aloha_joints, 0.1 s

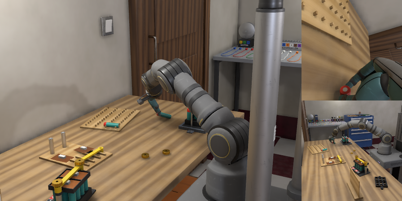R joints 15 53 -33 65 3 31 2, 531 -404 36, -24 -30 -92, 77 -64 0, 7, tips 13 24 104, 13 50 105, 6 37 56. Torso joints 461. Base. Camera -256 895 573, 51 -80 -30, -85 -53 -3
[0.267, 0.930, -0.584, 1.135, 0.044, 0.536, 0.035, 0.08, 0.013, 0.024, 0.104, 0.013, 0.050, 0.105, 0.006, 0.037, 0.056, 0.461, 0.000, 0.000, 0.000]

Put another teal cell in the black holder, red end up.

[0.524, 0.827, -0.308, 1.132, 0.240, 0.558, -0.168, 0.00, 0.014, 0.036, 0.102, 0.015, 0.039, 0.102, 0.006, 0.037, 0.055, 0.461, 0.000, 0.000, 0.000]
